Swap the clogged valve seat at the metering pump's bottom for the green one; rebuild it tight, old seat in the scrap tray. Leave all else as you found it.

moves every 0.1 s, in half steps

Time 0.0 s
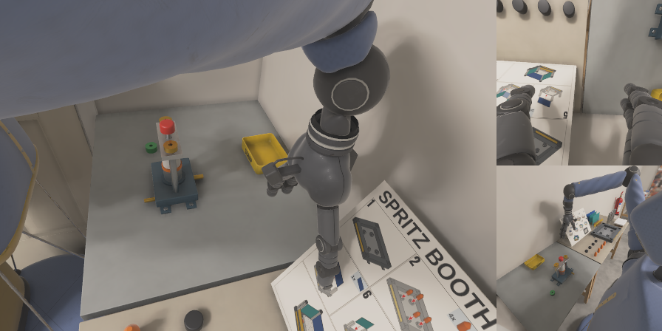C542 R529599327499600500470500595152t500408677i515590678m485590678e466487241

R497496501
hold
hold
R497498501
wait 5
R497494501t500501500i500499500m500499500
R495480496500494500500t500509500i500491500m500491500
R491462489500486500500t500512500i500488500m500488500
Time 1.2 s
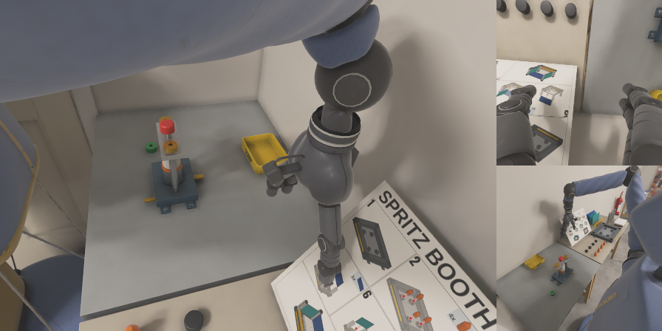C542 R528596327499600500467499594149t500413677i515585679m485585679e466486241

R484446472500480500500t500511500i500489500m500489500e464476482
R476440455498474499500t500509499i500490499m500490499e441458480
R469440438498470499500t500507499i500489499m500489499e433464467
R464442428498468499500t500506500i500489500m500489500
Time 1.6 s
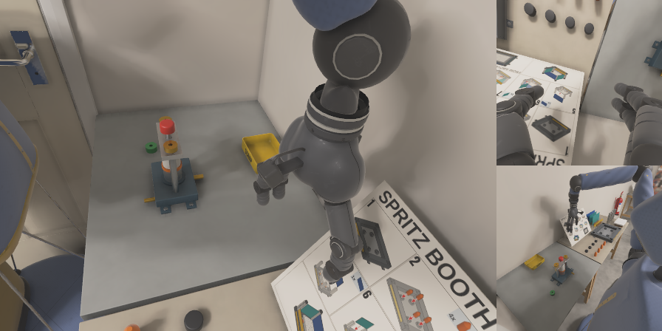C542 R523584315500600500448500586122t500425676i515570678m485570678e454479235

R462448419500468500500t500506500i500488500m500488500
R463454417499466502500t500507500i500488500m500488500
R461458417497466501500t500508500i500488500m500488500
R459460416496468501500t500508500i500488500m500488500
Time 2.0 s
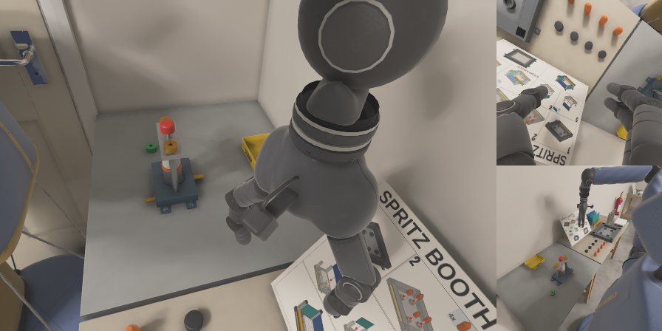C542 R516575297500600501428499569101t500433677i515557678m485557678e438479221

R458464418496468501500t500509500i500488500m500488500
R460466419497468501500t500509500i500488500m500488500
R464470422497470501500t500509500i500495500m500495500e429492472
R466474427498472499500t500509500i500495500m500495500e419466492
